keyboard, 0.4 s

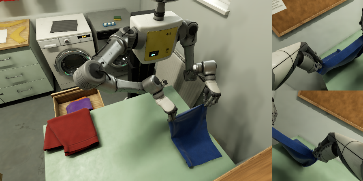R 238 731 445, 30 94 -17, 50 -31 -81, 0, tips 18 49 133, 27 53 135, 4 52 135, -11 51 131. L 471 730 546, -8 94 -33, -25 30 92, 0, tips 17 -42 134, 27 -56 136, 9 -55 135, -11 -52 131. Base. Camera 1748, 3 75 66, 100 -5 0

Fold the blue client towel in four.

R> d5 r43 s13 k1 l1 L> d4 r44 s10 k1
